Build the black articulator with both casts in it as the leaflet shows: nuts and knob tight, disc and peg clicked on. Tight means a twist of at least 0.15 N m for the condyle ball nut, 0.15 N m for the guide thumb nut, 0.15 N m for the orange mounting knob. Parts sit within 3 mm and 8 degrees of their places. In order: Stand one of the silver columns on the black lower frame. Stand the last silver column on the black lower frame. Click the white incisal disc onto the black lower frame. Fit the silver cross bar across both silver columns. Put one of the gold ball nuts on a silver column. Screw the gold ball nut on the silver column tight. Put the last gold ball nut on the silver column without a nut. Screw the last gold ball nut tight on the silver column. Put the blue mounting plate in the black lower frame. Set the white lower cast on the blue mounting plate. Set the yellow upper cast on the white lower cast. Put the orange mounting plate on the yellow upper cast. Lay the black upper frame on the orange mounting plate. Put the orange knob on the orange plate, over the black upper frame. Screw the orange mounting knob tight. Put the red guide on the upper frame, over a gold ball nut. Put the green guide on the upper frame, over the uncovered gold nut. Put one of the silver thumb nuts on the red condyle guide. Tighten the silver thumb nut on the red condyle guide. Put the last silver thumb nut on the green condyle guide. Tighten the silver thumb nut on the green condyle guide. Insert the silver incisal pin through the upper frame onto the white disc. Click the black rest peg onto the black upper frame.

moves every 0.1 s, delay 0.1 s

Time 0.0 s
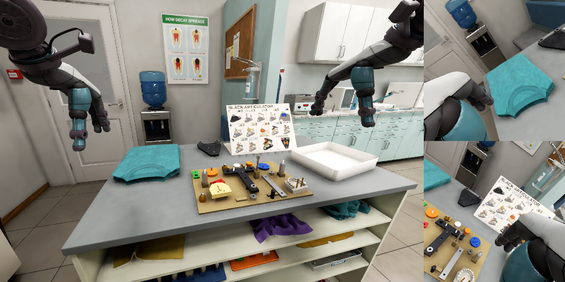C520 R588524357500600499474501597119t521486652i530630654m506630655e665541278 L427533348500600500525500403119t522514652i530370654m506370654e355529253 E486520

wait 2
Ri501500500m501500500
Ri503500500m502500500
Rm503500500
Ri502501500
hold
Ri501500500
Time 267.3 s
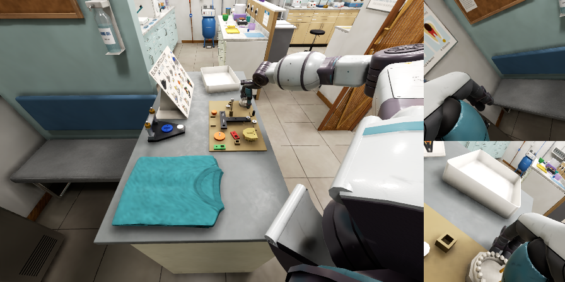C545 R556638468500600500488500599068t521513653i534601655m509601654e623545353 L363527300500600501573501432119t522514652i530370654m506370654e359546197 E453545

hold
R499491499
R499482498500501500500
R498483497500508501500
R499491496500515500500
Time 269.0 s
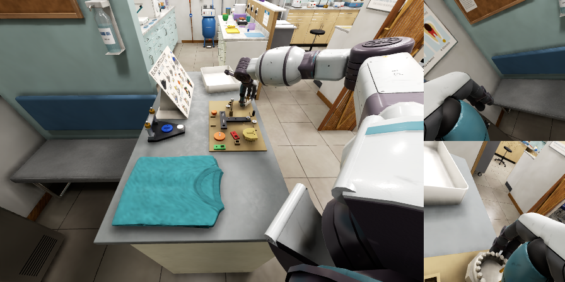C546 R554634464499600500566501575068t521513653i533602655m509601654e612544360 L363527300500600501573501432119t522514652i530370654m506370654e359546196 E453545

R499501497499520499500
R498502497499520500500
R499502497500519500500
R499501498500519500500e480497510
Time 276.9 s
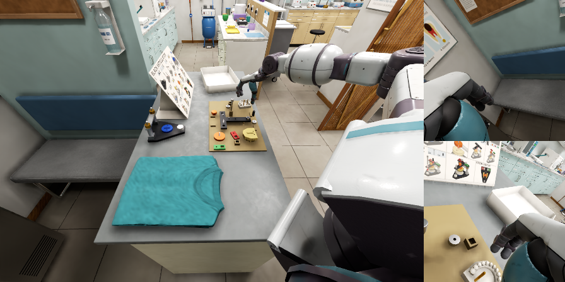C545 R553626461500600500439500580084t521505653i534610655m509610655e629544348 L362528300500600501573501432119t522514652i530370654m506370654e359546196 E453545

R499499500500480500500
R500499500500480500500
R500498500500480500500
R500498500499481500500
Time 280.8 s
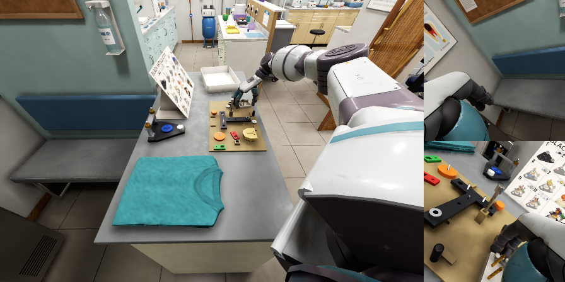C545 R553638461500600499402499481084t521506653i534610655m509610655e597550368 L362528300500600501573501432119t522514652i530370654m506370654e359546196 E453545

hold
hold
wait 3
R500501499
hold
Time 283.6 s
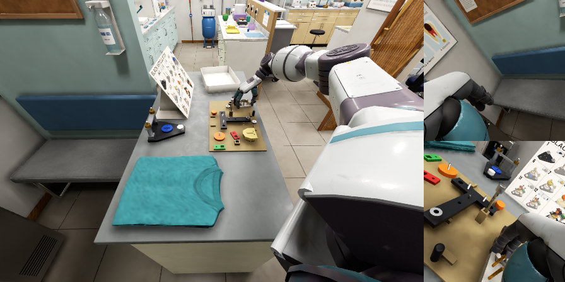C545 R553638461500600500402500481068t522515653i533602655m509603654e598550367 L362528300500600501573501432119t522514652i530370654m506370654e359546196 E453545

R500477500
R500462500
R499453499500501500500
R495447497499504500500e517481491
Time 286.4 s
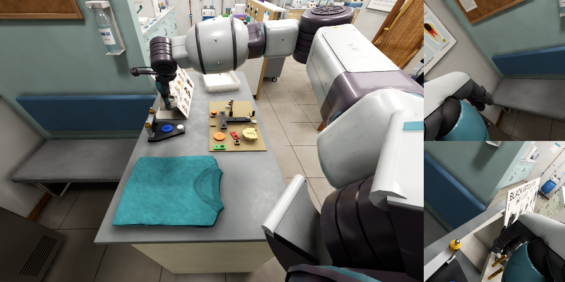C545 R450603409500600501475499597068t522515653i533602655m509603654e573530375 L362528300500600501573500432119t522514652i530370654m506370654e359546197 E453545

R487551492501511500500e468516505
R495544498501506500500t500522497i500489499
R498536499
R502532499
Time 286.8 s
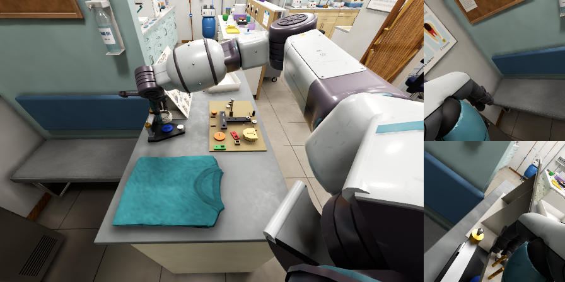C546 R443621405500600501491499600067t522515653i533602655m509603654e558535377 L362528300500600501573501432119t522514652i530370654m506370654e359546196 E453545

R501523499
R500511500
hold
hold
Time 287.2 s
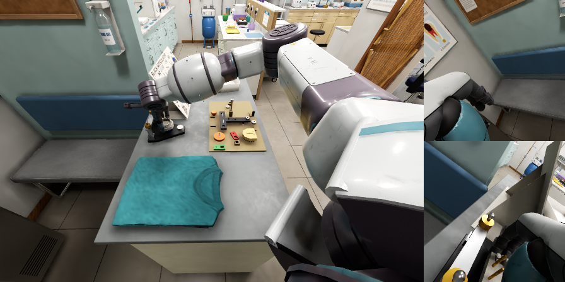C546 R444631405501600501491499600067t521515653i534602655m509603654e556540378 L362528300500600501573501432119t522514652i530370654m506370654e359546196 E453545

hold
hold
R500500499
R499501499499501499500
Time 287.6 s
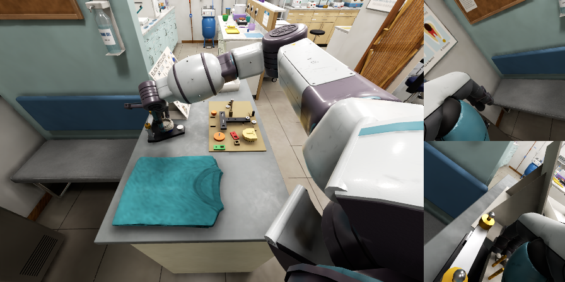C545 R443631405500600501491499600067t521515653i534602655m509603654e556540378 L362528300500600501573501432119t522514652i530370654m506370654e359547196 E453545

R498502499498501499500
R499502499
R500502500
R501502500e497498500
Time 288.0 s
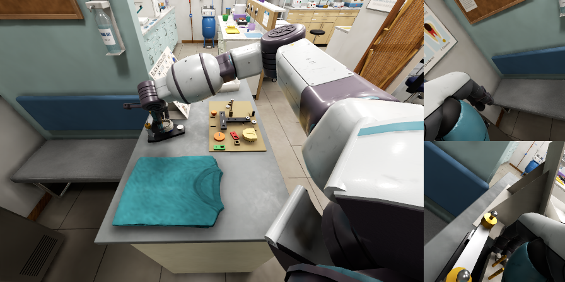C545 R443632404501600499492501600067t521515653i534602655m509603654e555541378 L362528300500600501573500432119t522514652i530370654m506370654e359547196 E453545

R500503500
R500504500
R500504500
R500502500
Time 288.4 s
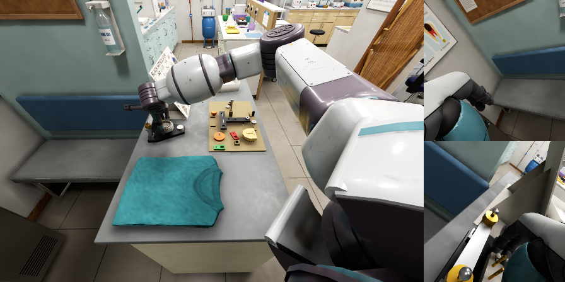C545 R443634404501600499492501600067t521515653i534602655m509603654e555540378 L362528300500600501573501432119t522514652i530370654m506370654e359547196 E453545

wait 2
R500500500t501511499i499495500m500494499
Rt500499500i500499500m500499500
Ri500501500m500501500
hold
Rt500501500i500501500m500501500
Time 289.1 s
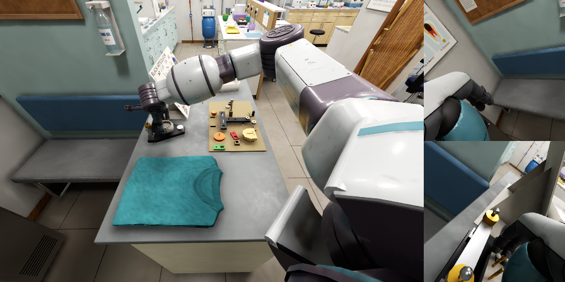C545 R443634404501600499492501600072t521512653i534604655m509605654e555541378 L362528300500600501573501432119t522514652i530370654m506370654e359547196 E453545

Rt500499500i500501500m500501500
Rt500495500i500505500m500505500
Rt500492500i500507500m500508500
Rt500494500i500505500m500505500
Rm500501500
Rt501500500
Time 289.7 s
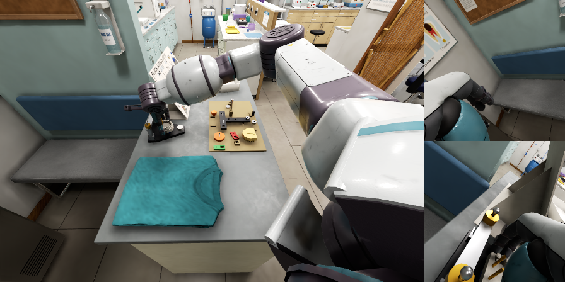C545 R443634404501600499492501600085t521506653i534610655m509612654e555541378 L362528300500600501573501432119t522514652i530370654m506370654e359547196 E453545

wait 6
R500499500
R500491500
R500476500
R502465500500499500500e509485499
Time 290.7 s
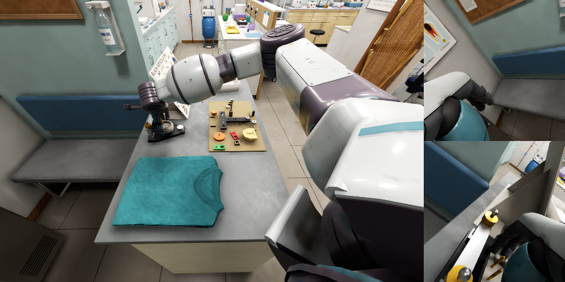C546 R443632404501600499492501600085t522506653i534610655m509611654e555540378 L362528300500600501573500432119t522514652i530370654m506370654e359547196 E453545

R506463499500496500500e515484499
R512472498500491500500e525488498
R519488498500485499500e536495496
R523496499500481500500
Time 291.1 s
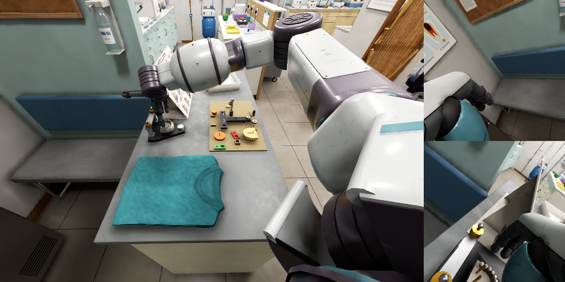C545 R447618404501600500484500599084t522506653i534610655m509611654e562534377 L363527300500600501573500432119t522514652i530370654m506370654e359546197 E453545

R525502498499480500500
R526505497499480500500
R524502497500480500500
R524502497500480500500
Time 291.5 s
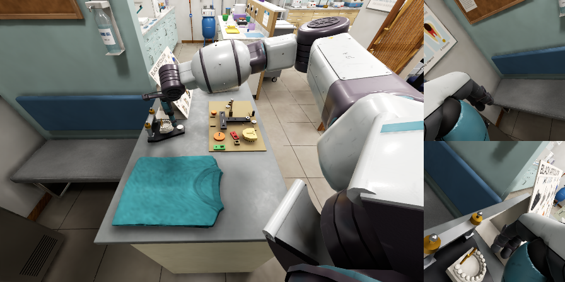C545 R456619403502600500457501590084t522506653i534610655m509611654e578536374 L362528300500600501573501432119t522514652i530370654m506370654e359547196 E453545

R524502498499480501500
R525502498499480501500
R525502498499480501500
R525502498499480500500
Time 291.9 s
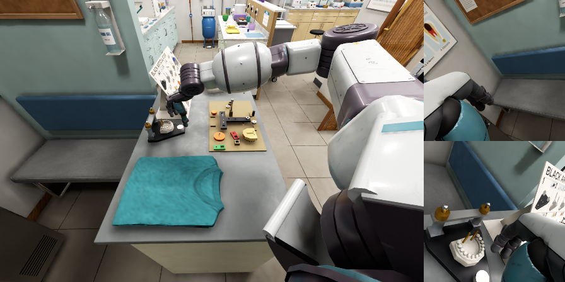C545 R466620402502600501433500574084t522506653i534610655m509611654e594538370 L362528300500600501573501432119t522514652i530370654m506370654e359546196 E453545

R525503498499480500500
R524503498499480500500
R524503498499480500500
R525502498499480500500
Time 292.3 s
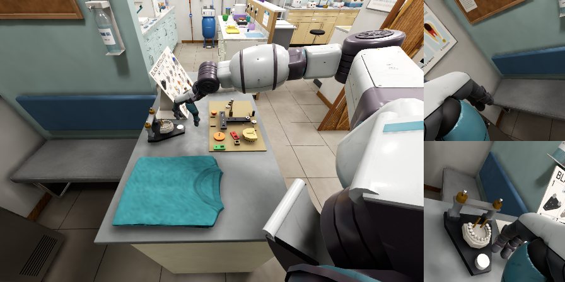C545 R476621401501600501415501553084t522506653i534610655m509611654e606540364 L362528300500600501573501432119t522514652i530370654m506370654e359546196 E453545

R525502498499480500500
R525503498499480500500
R524503497499480500500
R525503497499480500500
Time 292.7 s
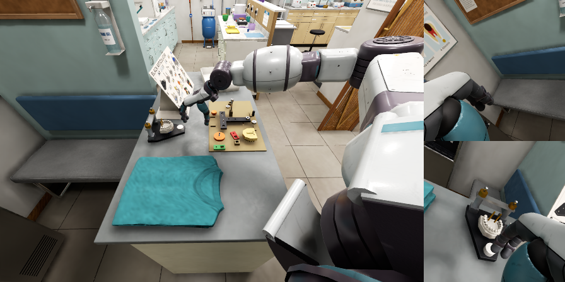C545 R486621400501600502404500527084t522506653i534610655m509611654e615542359 L362528300500600501573501432119t522514652i530370654m506370654e359546196 E453545

R524502498499479500500
R525502498499479500500
R524502498498480500500
R525503497498480499500
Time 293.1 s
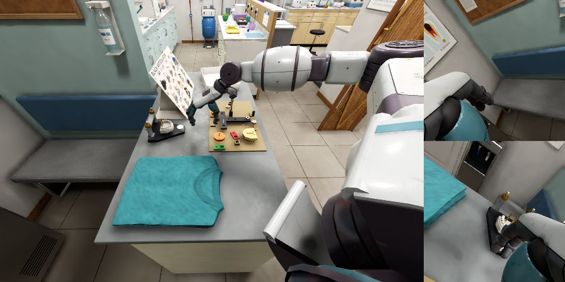C545 R495622399500600502400500498084t522506653i534610655m509611654e621543355 L362528300500600501573501432119t522514652i530370654m506370654e359546196 E453545

R524503498499480499500
R524503497499480499500
R524503498499480499500
R525502497499480499500
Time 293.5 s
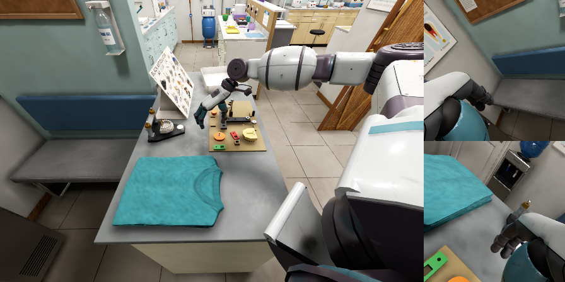C545 R505623398499600501404500471084t522506653i534610655m509611654e623544353 L362528300500600501573501432119t522514652i530370654m506370654e359546196 E453545

R525502498499480499500
R525502497499480499500
R524503498499479499500
R524503497499479498500
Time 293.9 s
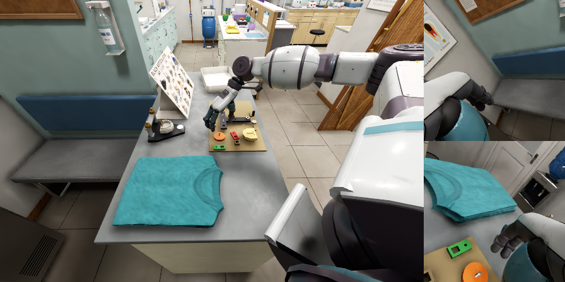C545 R515624397499600501416500445084t522506653i534610655m509611654e624544352 L362528300500600501573501432119t522514652i530370654m506370654e359546196 E453545

R524503498499480498500
R524502497499480498500
R525502498499480499500
R524502497499480499500
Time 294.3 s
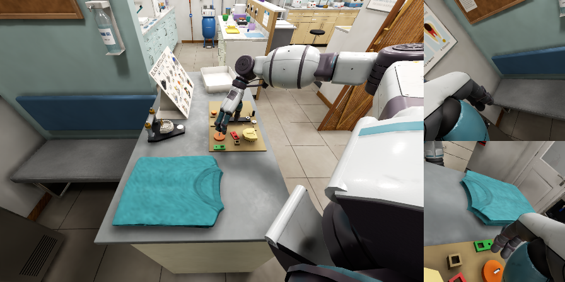C545 R525624396499600501435500424084t522506653i534610655m509611654e624544352 L362528300500600501573501432119t522514652i530370654m506370654e359546196 E453545

R525503497499480498500
R524502497499479498500
R524502498499479498500
R524502498500480498500
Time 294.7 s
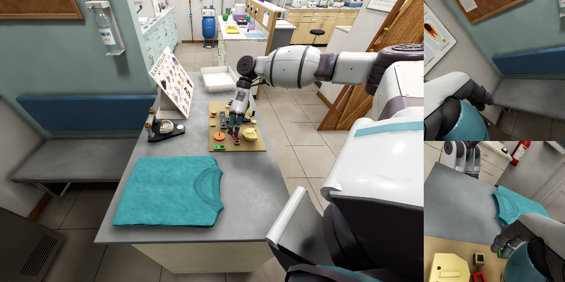C545 R535625395498600500460500409084t522506653i534610655m509611654e624544352 L362528300500600501573501432119t522514652i530370654m506370654e359546196 E453545

R525502498500480498500
R525502497499480498500
R525502497499480499500
R522504498500481499500
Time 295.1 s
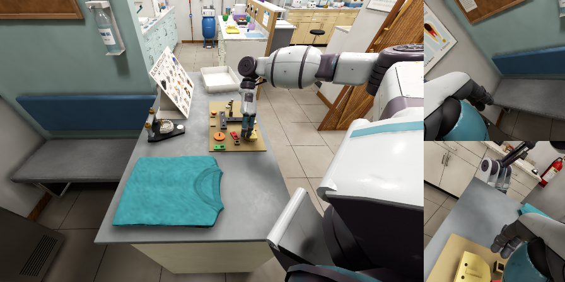C545 R545626394499600500486500401084t522506653i534610655m509611654e625544352 L362528300500600501573501432119t522514652i530370654m506370654e359546196 E453545

R519505498500484498500
R512505498500489498500
R506503499
hold
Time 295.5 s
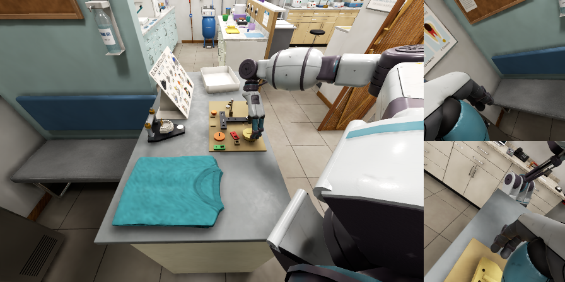C545 R551628393499600500506500400084t522506653i534610655m509611654e626545351 L362528300500600501573501432119t522514652i530370654m506370654e359546196 E453545

hold
hold
R501510500
R502519499
R502521499
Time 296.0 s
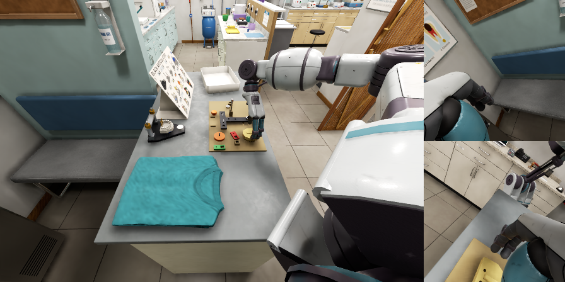C545 R552629393500600500506500400084t522506653i534610655m509611654e626545351 L362528300500600501573501432119t522514652i530370654m506370654e359546196 E453545

R501515500
R500508500
hold
hold
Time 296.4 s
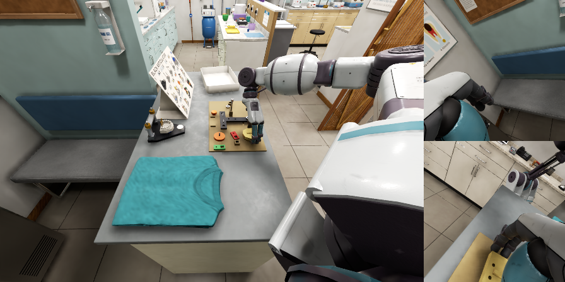C546 R552636393500600500506500400084t522506653i534610655m509611654e624545352 L362528300500600501573501432119t522514652i530370654m506370654e359546196 E453545

hold
hold
Rt500504500i500496500m500496500
Rt500506500i500495500m500495500
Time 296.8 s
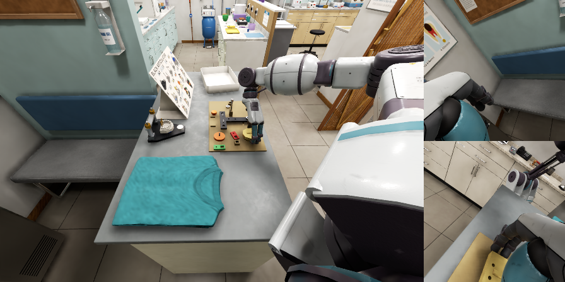C545 R552636393500600500506500400084t522506653i534610655m509611654e624545352 L362528300500600501573501432119t522514652i530370654m506370654e359546196 E453545

Rt500506500i500495500m500495500
Rt500505500i500495500m500495500
Rt500505500i500495500m500495500
Rt499500500i500495500m500495500
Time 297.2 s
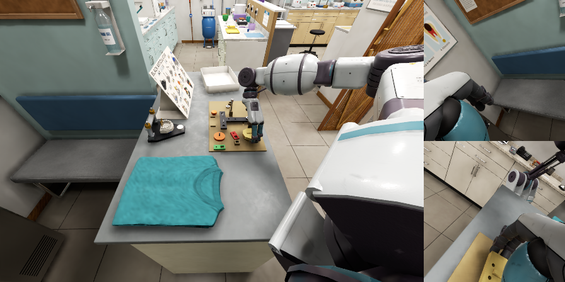C545 R552636393500600500506500400072t522512653i534603655m509604654e624545352 L362528300500600501573501432119t522514652i530370654m506370654e359546196 E453545

Rt500504500i500498500m500498500
Rt500513500i499495500m499495499
Rt501522498i499492499m499492498
Rt501523498i499491499m500491498
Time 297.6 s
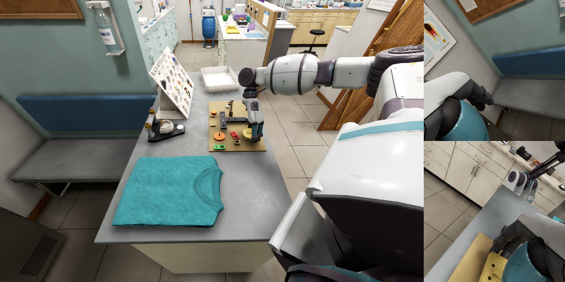C545 R552636393500600500506500400069t522513653i534602655m509603654e625545352 L362528300500600501573501432119t522514652i530370654m506370654e359546196 E453545

R500500500t501523497i499489499m500489498
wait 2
R496492500499501500500
R492484501499504500500
R485482502500510500500
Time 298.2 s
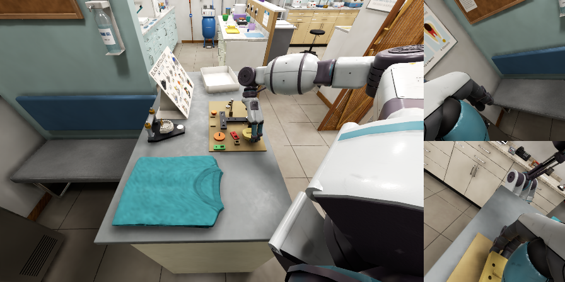C546 R551634393500600499505499400068t522514653i533602654m509603654e624545352 L362528300500600501573501432119t522514652i530370654m506370654e359546196 E453545

R481486502500516500500
R478490502500519500500
R478492503500520500500
R478494503500520500500
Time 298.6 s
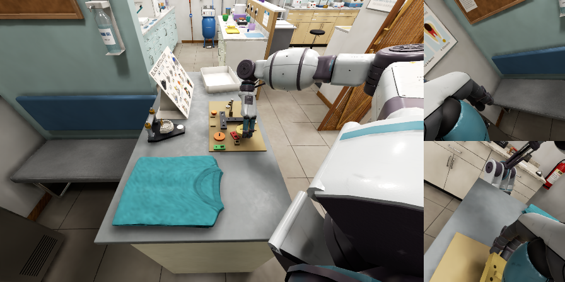C545 R543628394501600500483500401067t521514653i533602654m509603654e624545353 L362528300500600501573501432119t522514652i530370654m506370654e359546196 E453545

R477495503500520501500
R476495502500520501500
R476495502501520501500
R476495502501520501500
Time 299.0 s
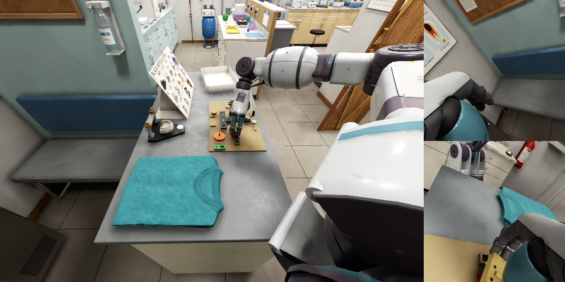C545 R534626395501600499456500410067t521514653i533602654m509603654e623545353 L362528300500600501573501432119t522514652i530370654m506370654e359546196 E453545

R477496503501520501500
R477496503500520501500
R477496503500520501500
R476496502500520501500
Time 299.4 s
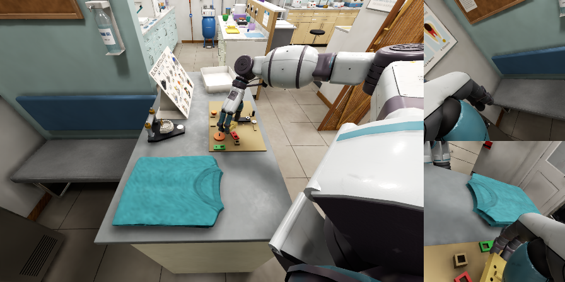C545 R525625396501600499433500426067t521514653i533602654m509603654e623544353 L362528300500600501573501432119t522514652i530370654m506370654e359546196 E453545

R476496502501520501500
R476496502501520501500
R477496503501520501500
R477496502501520501500
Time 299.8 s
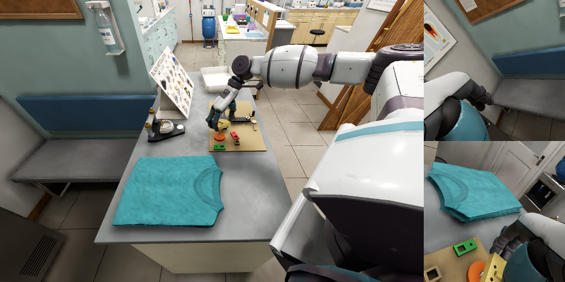C545 R515623397502600499415501447067t521514653i533602654m509603654e623544353 L362528300500600501573501432119t522514652i530370654m506370654e359546196 E453545

R477496502501520501500
R476496502501519501500
R476496503501519501500
R476496503501520501500
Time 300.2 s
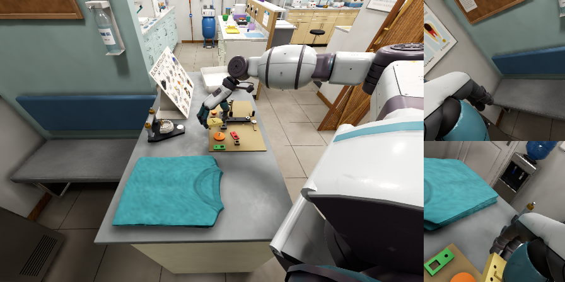C545 R505622398502600499404501472067t521515653i533602654m509603654e623544353 L362528300500600501573501432119t522514652i530370654m506370654e359546196 E453545

R476496503501520501500
R476496502501520501500
R476496502501520501500
R476496502501520501500
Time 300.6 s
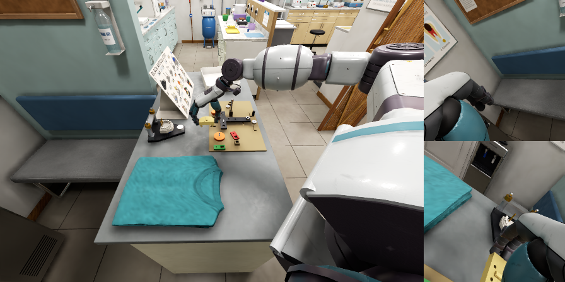C545 R496621399501600499400501500067t521515653i533602654m509603654e621544354 L362528300500600501573501432119t522514652i530370654m506370654e359546196 E453545

R476495503501520501500e491496508
R476495502501520500500
R475495503501520500500
R475497502501520500500
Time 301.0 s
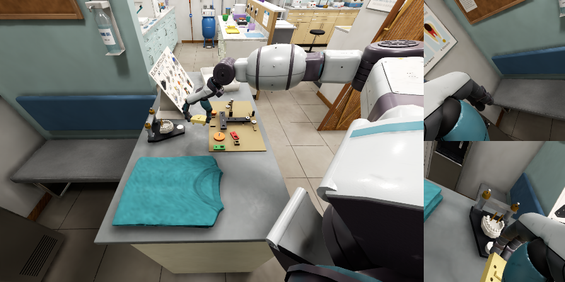C545 R486619400501600499404502528067t521515653i533602654m509603654e617544357 L362528300500600501573501432119t522514652i530370654m506370654e359546196 E453545

R476496502501520501500
R476495502501520501500
R476496502501519500500
R476496503501519499500
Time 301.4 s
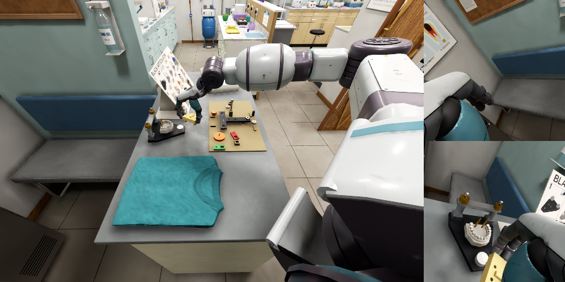C545 R477617401500600498415501553067t521515653i533602654m509603654e611543361 L362528300500600501573500432119t522514652i530370654m506370654e359546196 E453545

R476496503501520500500e473497514
R475496502501520500500e472495514
R476496502502520500500
R476496502501520500500
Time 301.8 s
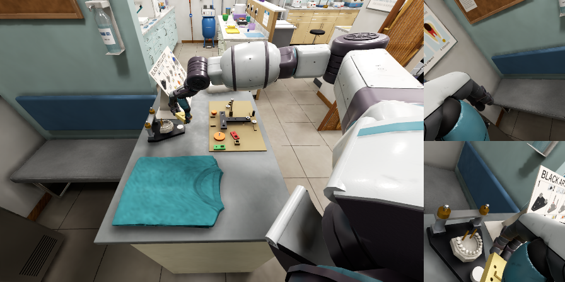C546 R467616402500600498433501574067t521515653i533602654m509603654e600542367 L362528300500600501573500432119t522514652i530370654m506370654e359546196 E453545

R476497502501520499500
R476497503501520499500
R475497503501520499500
R476499502501520500500
